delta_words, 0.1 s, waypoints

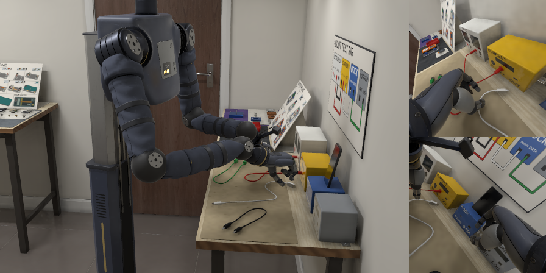R 272 572 1328, 38 91 15, 85 -40 34, 10, tips 15 29 124, 15 65 126, 6 43 74, -10 40 66, -21 39 59. L 265 631 1549, 33 93 -13, -35 0 -94, 10, tips 15 -29 124, 15 -64 125, 6 -43 74, -10 -41 66, -21 -39 60. Base. Camera 685, 0 30 95, 100 -1 0

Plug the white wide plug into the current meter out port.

R right 1 tipleft 1 open 1t500499500i500500500m500500499r500500500l500500500 L down 2 away 1 tipaway 0t500500500i500499500m501500499r500501500l499500500 B500500499
